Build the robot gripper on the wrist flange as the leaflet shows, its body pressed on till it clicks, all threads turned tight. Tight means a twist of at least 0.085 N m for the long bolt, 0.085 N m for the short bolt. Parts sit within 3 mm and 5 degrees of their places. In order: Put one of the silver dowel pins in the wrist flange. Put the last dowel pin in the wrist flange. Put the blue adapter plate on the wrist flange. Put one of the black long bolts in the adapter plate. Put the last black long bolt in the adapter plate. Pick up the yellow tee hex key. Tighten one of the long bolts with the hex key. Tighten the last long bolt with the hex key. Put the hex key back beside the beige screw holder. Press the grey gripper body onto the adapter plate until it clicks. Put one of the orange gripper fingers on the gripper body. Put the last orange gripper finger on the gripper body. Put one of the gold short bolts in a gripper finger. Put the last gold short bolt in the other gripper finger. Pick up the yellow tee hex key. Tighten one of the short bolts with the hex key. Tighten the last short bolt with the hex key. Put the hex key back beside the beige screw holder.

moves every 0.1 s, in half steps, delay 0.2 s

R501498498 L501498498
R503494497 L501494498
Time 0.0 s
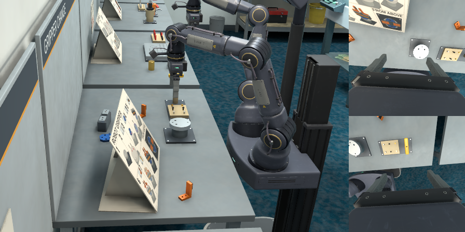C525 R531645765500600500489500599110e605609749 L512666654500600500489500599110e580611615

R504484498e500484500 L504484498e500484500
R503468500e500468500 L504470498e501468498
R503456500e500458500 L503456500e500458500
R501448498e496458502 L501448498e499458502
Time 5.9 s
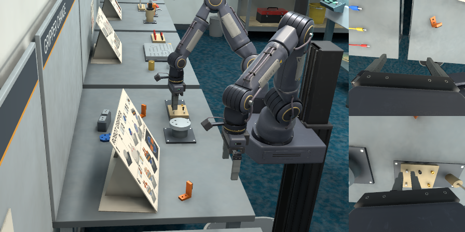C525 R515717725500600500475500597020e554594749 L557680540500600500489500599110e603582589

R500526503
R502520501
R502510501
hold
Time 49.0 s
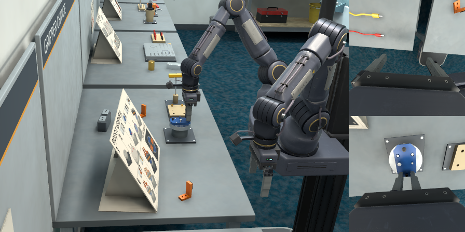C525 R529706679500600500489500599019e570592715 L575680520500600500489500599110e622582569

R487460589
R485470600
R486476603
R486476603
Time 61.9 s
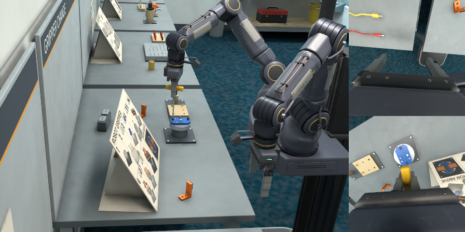C525 R513681677500600500482500402017e568598728 L575680520500600500489500599110e622581569

R502500501498550499500
R502500501498598499500
R502500501500618500500
R503500500500620500500
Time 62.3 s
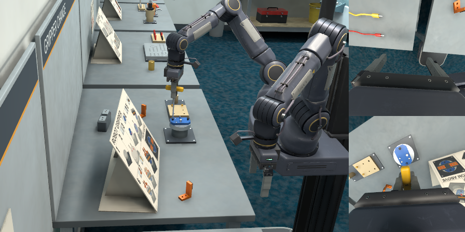C525 R513681677500600500469500405017e568597727 L575680520500600500489500599110e622581569

R503502503500618500500
R503502503500618500500
R502502501500618500500
R502502501500620500500
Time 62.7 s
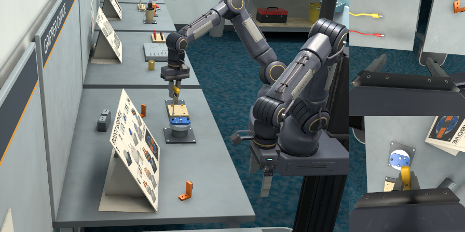C525 R513681677500600500406500465017e570593722 L575680520500600500489500599110e622581569

R502502501500620500500
R503502503500618500500
R503502503500618500500
R503502503498620499500
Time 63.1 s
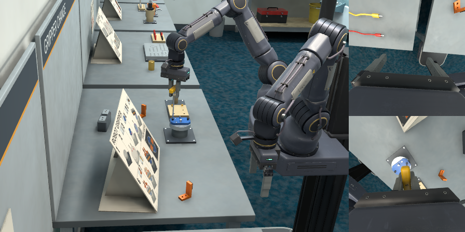C525 R513681677500600500414500551017e572591717 L575680520500600500489500599110e622581569

R502502501498620499500
R503502500500616500500
R503502500500618500500
R504502501500620500500
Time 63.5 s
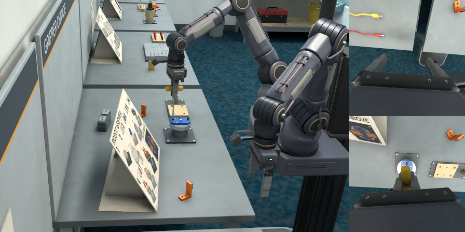C525 R513681677500600500485500599017e574588712 L575680520500600500489500599110e622581569

R503502503498620499500e504496480
R502502501498618499500
R503502500500616500500
R503502500500620500500
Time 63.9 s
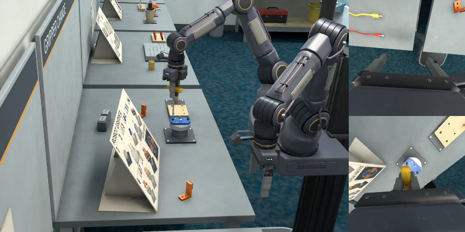C525 R513681677500600500568500574017e576587707 L575680520500600500489500599110e622582569

R504502501500618500500
R503502503500620500500
R502502501500620500500
R502500501500608500500
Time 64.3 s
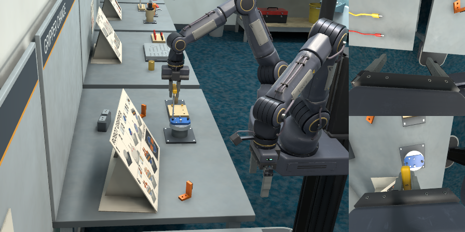C525 R513681677500600500600500495017e578585701 L575680520500600500489500599110e622582569

R502494501500560500500
R503490503499500502500
R503490503499444502500
R503494503500404500500
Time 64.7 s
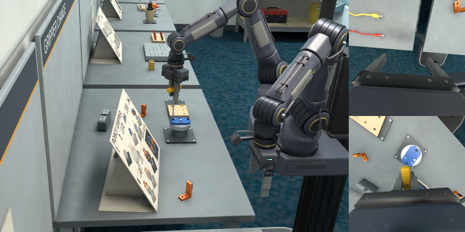C525 R513681677500600500572500431017e580585695 L575680520500600500489500599110e622582569

R502498501500388500500
R502498501500382500500
R502498501500386500500
R502500501500388500500
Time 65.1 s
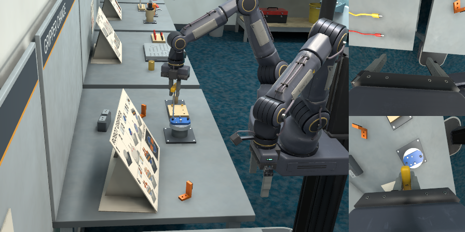C525 R513680677500600500599500485017e579585700 L575680520500600500489500599110e622582569

R503500503500388500500
R503498503500384500500
R502498501500386500500
R502498501500384500500
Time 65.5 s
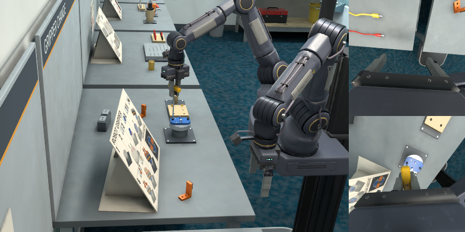C525 R513680677500600500576500565017e577586706 L575680520500600500489500599110e622582569

R502498501500384500500
R503498503500386500500
R503500503500384500500
R502500501500386500500e487512528
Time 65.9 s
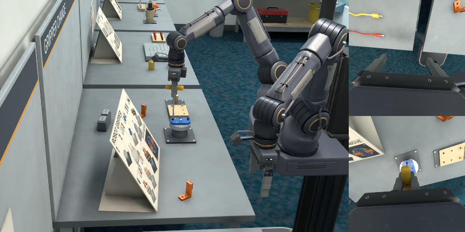C525 R513680677500600500501500600017e575588711 L575680520500600500489500599110e622582569

R502500501500384500500
R500498503500386500500
R502498501500386500500
R502498501499384502500
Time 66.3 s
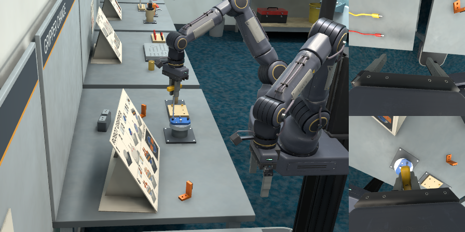C525 R513680677500600500431500573017e573590717 L575680520500600500489500599110e622581569

R502500501499386502500
R504500501502384501500
R504498501502386501500
R502498501500384500500
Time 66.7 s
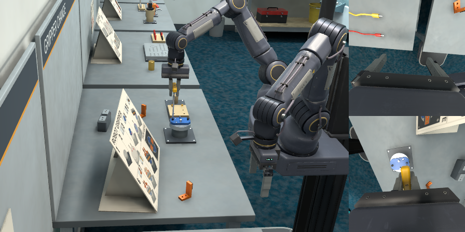C525 R513680677500600499401500485017e571592721 L575680520500600500489500599110e622581569

R500500503500386500500
R502500501500392500500
R503506500500434500500
R502510501
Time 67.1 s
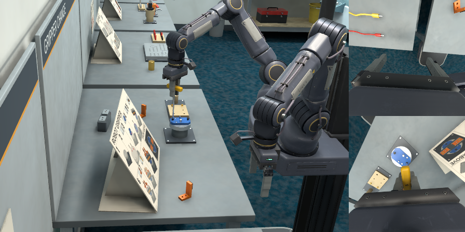C525 R513680677500600500448500415017e569595726 L575680520500600500489500599110e622581569

R502508501500496500500
hold
hold
R503504503500550500500
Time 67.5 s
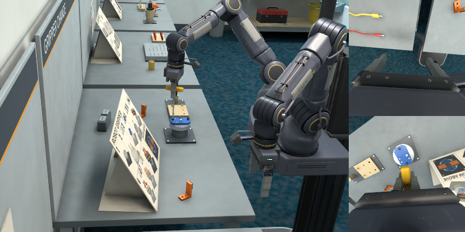C525 R513681677500600500475500403017e568597727 L575680520500600500489500599110e622581569

R503504503500600500500
R503504503500618500500
R503504503500620500500
R502504501500620500500
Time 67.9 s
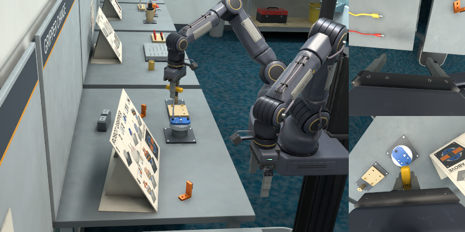C525 R513681677500600500443500418017e569595725 L575680520500600500489500599110e622581569

R502504501500622500500
R503504503500620500500e506492481
R503504503500624500500
R503504503500620500500
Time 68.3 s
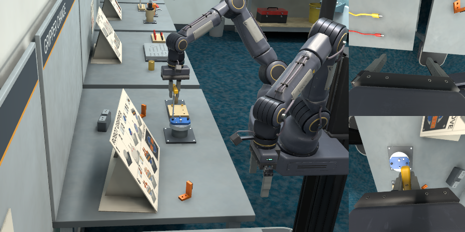C525 R513681677500600500400500491017e571592720 L575680520500600500489500599110e622581569

R503504503500622500500
R503504503500624500500
R502504501500622500500
R502504501500620500500
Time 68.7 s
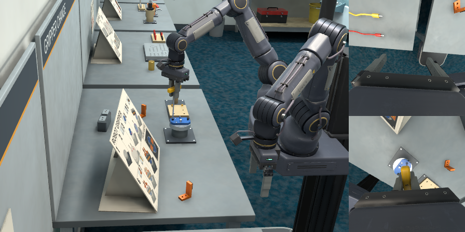C525 R513681677500600500423500564017e573590716 L575680520500600500489500599110e622581569

R503504503500622500500
R503504503500622500500
R503504503500620500500
R503504503500622500500
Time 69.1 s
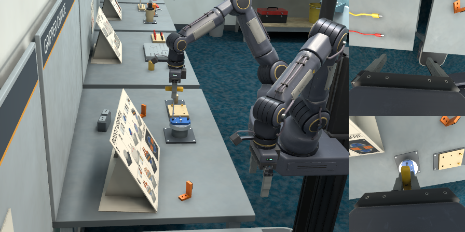C525 R513681677500600500513500599017e575588710 L575680520500600500489500599110e622581569

R503504503500622500500
R503504503500622500500
R503504503500622500500
R503504503500620500500
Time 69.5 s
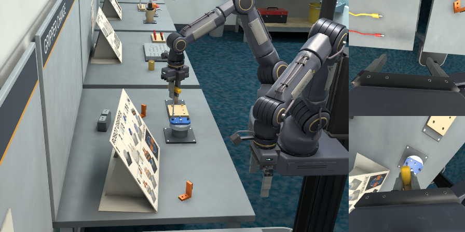C525 R513681677500600500585500553017e577586705 L575680520500600500489500599110e622581569

R502504501500622500500
R502504501500622500500
R504502501500610500500e505500473
R503496503500560500500
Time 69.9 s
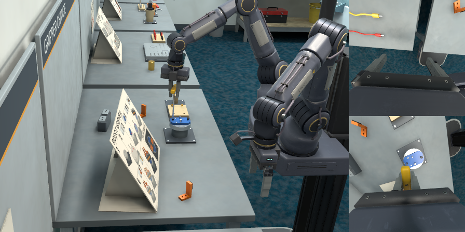C525 R513682677500600500594500467017e579585698 L575680520500600500489500599110e622581569

R503488503500504500500
R502488501500446500500
R502492501500406500500
R502498501500388500500
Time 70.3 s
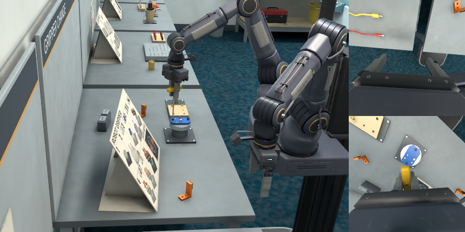C525 R513681677500600500571500429017e580585695 L575680520500600500489500599110e622582569

R502498501500384500500
R503498503500388500500
R503498503498386499500
R503500503498384499500
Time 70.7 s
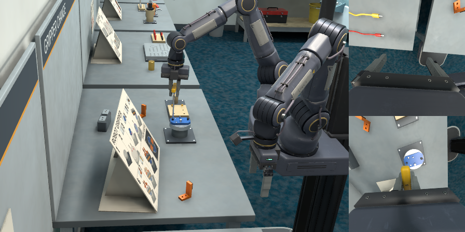C525 R513680677500600501600500499017e579585701 L575680520500600500489500599110e622582569

R502500501500384500500
R502498501500386500500
R502498501500388500500
R502498501499384502500
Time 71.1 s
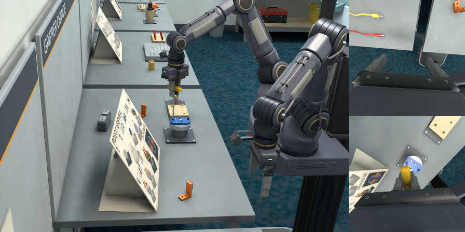C525 R513680677500600500565500576017e577586707 L575680520500600500489500599110e622582569

R502498501500386500500
R502498501500386500500
R502500501500386500500
R503500503500386500500
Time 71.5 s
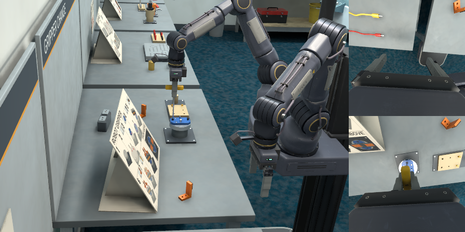C525 R513680677500600500486500599017e575588712 L575680520500600500489500599110e622582569

R503500503500386500500
R502498501500384500500
R502498501500384500500
R502498501500388500500
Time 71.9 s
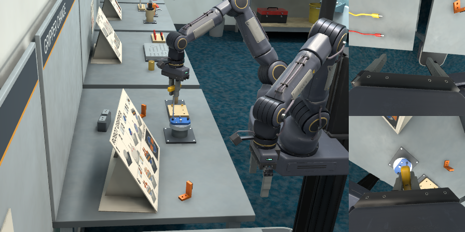C525 R513680677500600500416500554017e573590717 L575680520500600500489500599110e622582569

R502500501500386500500
R502500501500386500500
R502498501499384502500
R502498501499384502500e488518527
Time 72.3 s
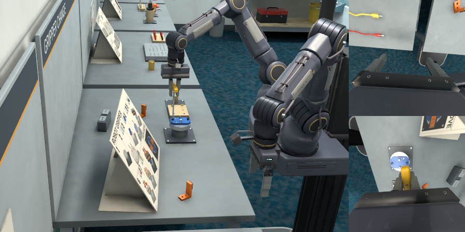C525 R513680677500600500404500471017e571592721 L575680520500600500489500599110e622582569

R503500503500394500500
R503506503500430500500
R503512500
hold
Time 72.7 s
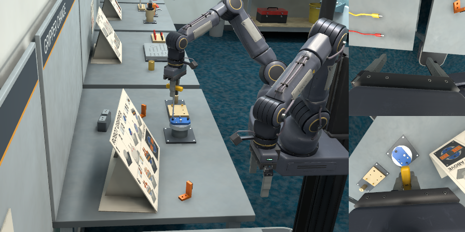C525 R513680677500600500458500409017e569596726 L575680520500600500489500599110e622581569

R502502501500500500500
hold
hold
R502502501500550500500
R502502501500600500500
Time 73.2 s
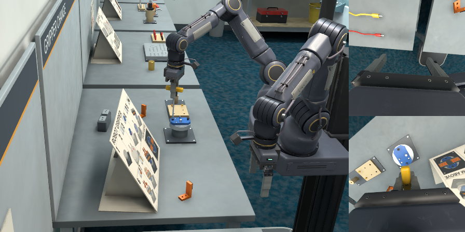C525 R513682677500600500469500405017e568597727 L575680520500600500489500599110e622581569

R503502503500620500500
R503502503500620500500
R502502501500622500500
R502502501500620500500
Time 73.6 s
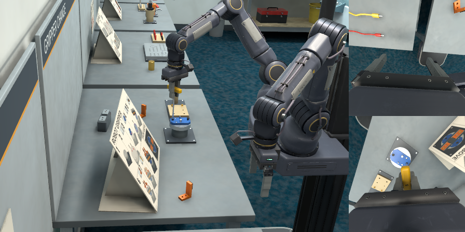C525 R513682677500600500422500437017e570594724 L575680520500600500489500599110e622581569

R502502501500622500500
R503502503500620500500
R503502503500620500500
R502502501500622500500
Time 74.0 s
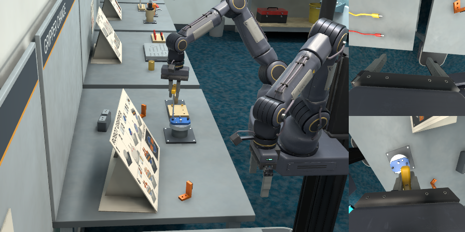C525 R513682677500600500401500510017e572591719 L575680520500600500489500599110e622581569

R502502501500620500500
R502502501500620500500
R503502503500618500500
R503502503500622500500
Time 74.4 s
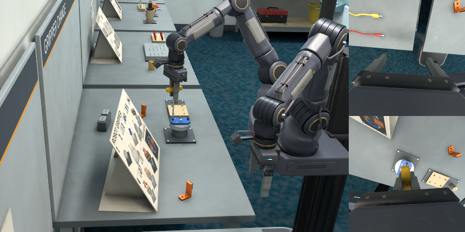C525 R513682677500600500456500590017e574589713 L575680520500600500489500599110e622581569

R503502503500622500500
R502502501500620500500
R502502501500622500500
R503502500500620500500e507496477
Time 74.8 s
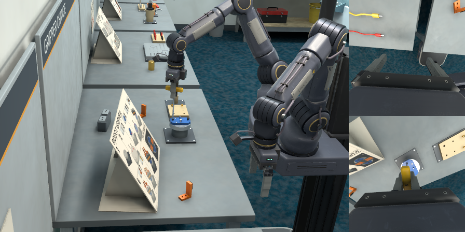C525 R513682677500600500540500591017e576587708 L575680520500600500489500599110e622581569

R504502501500620500500
R503502503499622502500
R503502503499620502500
R502502501500620500500
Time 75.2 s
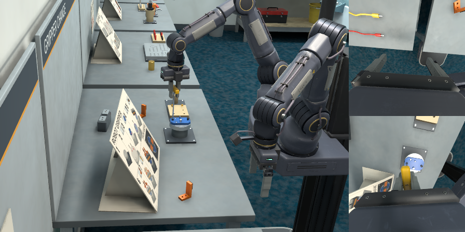C525 R513682677500600500597500525017e577586702 L575680520500600500489500599110e622582569

R502502501500620500500
R502502501500612500500
R502496501500560500500
R502490501500502500500
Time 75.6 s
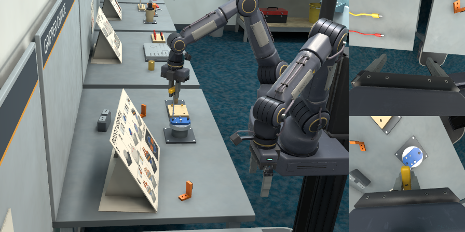C525 R513682677500600500580500440017e579585695 L575680520500600500489500599110e622582569

R503488503500444500500
R503492503499404502500
R502498501499388502500
R502498501500388500500
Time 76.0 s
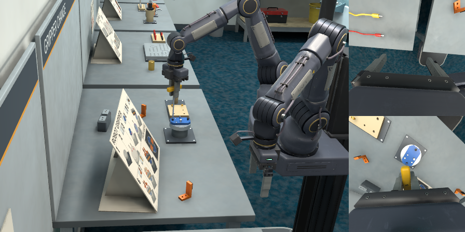C525 R513681677500600500575500434017e580585695 L575680520500600500489500599110e622582569

R502498501500386500500
R502498501500386500500
R503500503500384500500
R503498503500386500500
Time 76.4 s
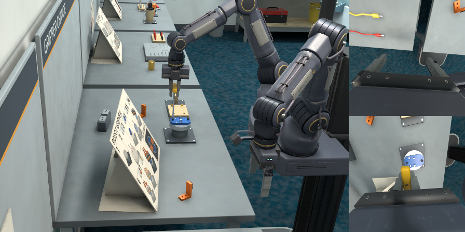C525 R513680677500600500599500513017e579585701 L575680520500600500489500599110e622582569

R502498501500386500500
R502498501500386500500
R502500501500386500500
R502498501500384500500
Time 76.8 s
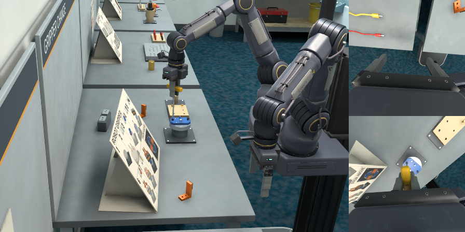C525 R513680677500600500554500584017e577586707 L575680520500600500489500599110e622582569

R502498501500384500500
R503498503500386500500
R503500503500386500500
R502500501502386501500
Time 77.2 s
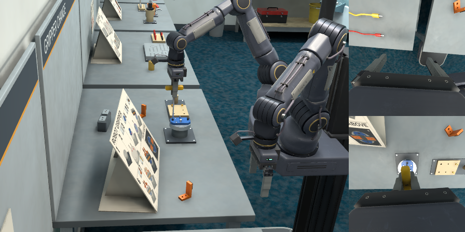C525 R513680676500600500471500596017e575588712 L575680520500600500489500599110e622582569

R502500501502384501500
R502498501500382500500
R502498501500382500500
R502498501500386500500
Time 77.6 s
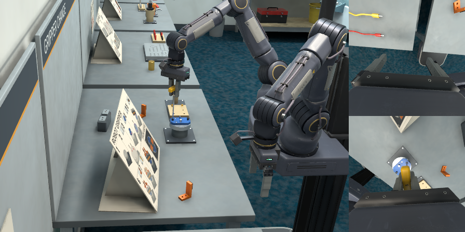C525 R513680677500600500409500542017e573590717 L575680520500600500489500599110e622582569

R503500503500384500500
R503500503500384500500e487518528
R503498500500384500500
R502500501500392500500
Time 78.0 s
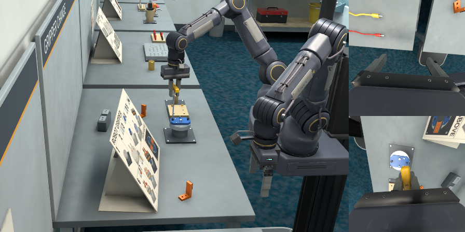C525 R513680677500600500410500457017e571593721 L575680520500600500489500599110e622582569

R502506501500436500500
R502512501500474500500
hold
hold
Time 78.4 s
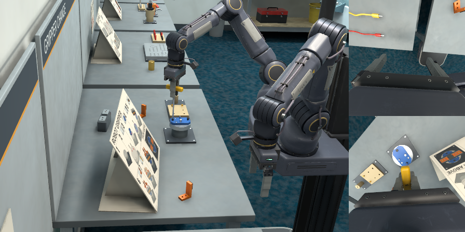C525 R513681677500600500460500408017e569596726 L575680520500600500489500599110e622581569

R503502503500546500500
R503502503500592500500
R503502503500610500500
R502502501500614500500
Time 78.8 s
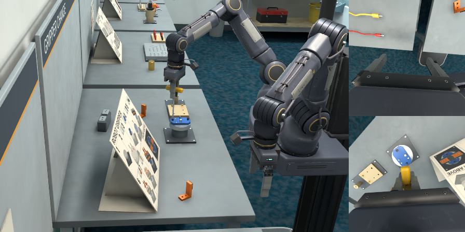C525 R513682677500600500451500413017e568596725 L575680520500600500489500599110e622581569

R502502501500614500500
R502502501500612500500
R503502503500614500500
R503502503500614500500
